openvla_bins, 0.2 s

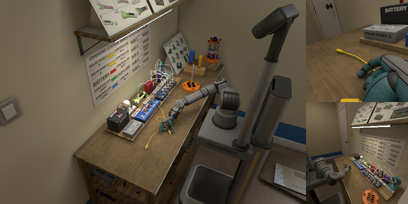R 90 199 1395, 7 95 -31, -100 5 -6, 41, tips 12 4 100, 13 78 102, 5 37 63. Base. Camera 1002, 0 -80 -60

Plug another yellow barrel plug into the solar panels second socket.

133 128 127 128 116 121 135 127 127 128 128 128 128 128 128 128 128 128 128
